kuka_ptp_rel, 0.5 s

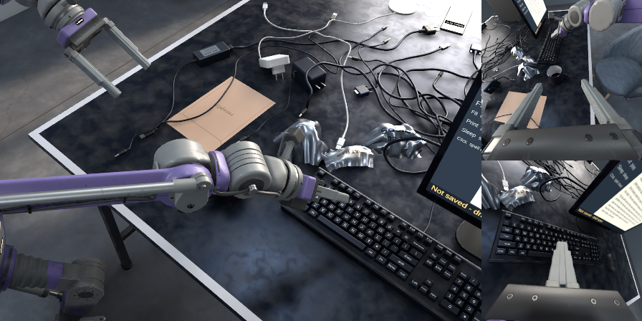R joints -11 33 91 -1 27 140, 748 -22 137, 77 16 -61, 54 -68 50, 0. L joints 27 -31 79 58 60 98, 360 182 286, 67 -42 -61, -56 -83 -4, 80. Torso joints 160. Camera 529 -529 858, 4 65 -76, 100 -7 -1

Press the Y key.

R: PTP_REL {A1 -1.42, A2 12.46, A3 -3.90, A4 -5.95, A5 -0.16, A6 2.12}
R: GRIP(1.4)
